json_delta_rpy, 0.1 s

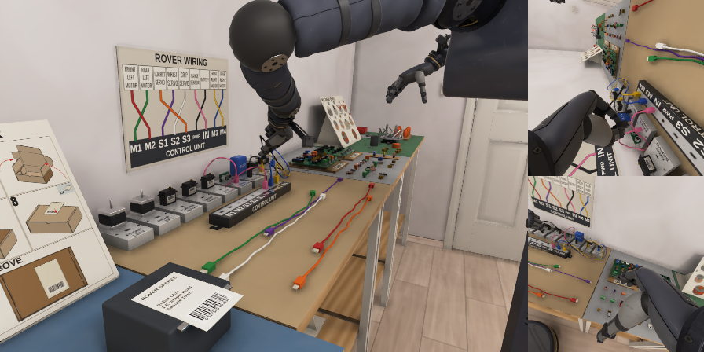R 465 -275 290, -13 31 -94, 92 39 0, 96, tips 15 -12 123, 21 106 124, 4 106 125, -13 107 122, -28 104 102. L 515 273 148, 67 24 -71, -35 94 -2, 2, tips 16 -34 125, 16 -57 126, 7 -45 64, -10 -42 57, -22 -41 52. Base. Camera -299 825 335, 80 -54 -25, -55 -83 2

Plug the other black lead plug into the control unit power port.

{"left": {"position": {"x": 0.3, "y": 1.7, "z": -19.0}, "rotation": {"roll": 0.3, "pitch": -0.5, "yaw": -0.5}, "grip": 0.00, "thumb": {"thumb_x": 0.1, "thumb_y": -1.6, "thumb_z": -0.5}, "index": {"index_x": 0.5, "index_y": 2.3, "index_z": -0.5}}}
